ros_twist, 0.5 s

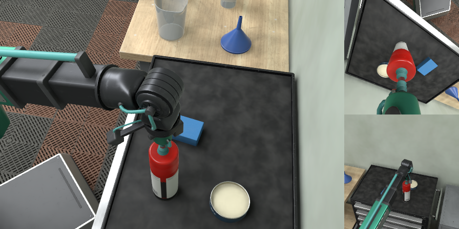R 403 -530 1158, 0 0 -100, 0 100 0, 0. Camera 208 -851 1811, 33 48 -81, 82 -57 0

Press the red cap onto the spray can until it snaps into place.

twist: {linear: {x: 0.001, y: 0.000, z: -0.020}, angular: {x: 0.00, y: 0.00, z: 0.00}}
gripper: {position: 0.000}
